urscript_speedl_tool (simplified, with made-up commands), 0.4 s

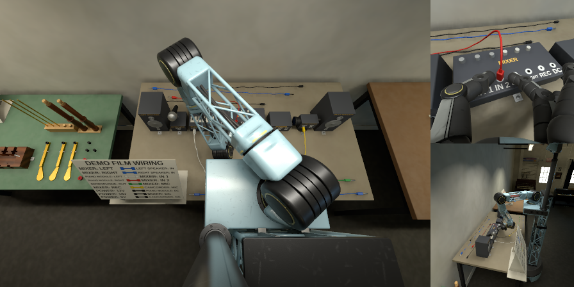R 122 1025 525, 31 49 81, 94 -3 -34, 23, tips 0 -25 175, 30 114 166, 0 21 178, -30 115 165. Base. Head 0 69. Camera 1113, 0 93 36, 100 0 0

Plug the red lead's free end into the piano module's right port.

speedl(in_tool([0.144, -0.003, -0.104, 0.02, -0.08, -0.23]), a=5)
rq_move(213)
set_thumb([0.000, 0.003, 0.002])
set_index([0.000, 0.012, -0.010])
set_middle([0.000, 0.000, 0.000])
set_ring([0.000, 0.011, -0.010])
set_base([0.000, 0.000, 0.000])
set_head([0.00, 0.00])
